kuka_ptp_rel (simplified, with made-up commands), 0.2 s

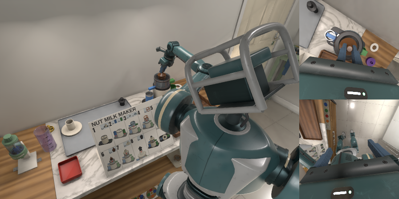R joints 160 24 -116 84 -30 106 -126, 333 -115 1419, 0 0 -100, 0 -100 0, 110. L joints 95 0 85 72 81 75 16, 475 600 1123, 2 36 -93, 100 -4 0, 17. Torso joints 483. Base. Camera -415 -67 1734, 59 52 -62, 66 -75 0

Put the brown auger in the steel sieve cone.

L: PTP_REL {A1 -0.30, A2 0.25, A3 0.16, A4 -0.55, A5 0.15, A6 -0.20, A7 0.38}
L: GRIP(10.9)
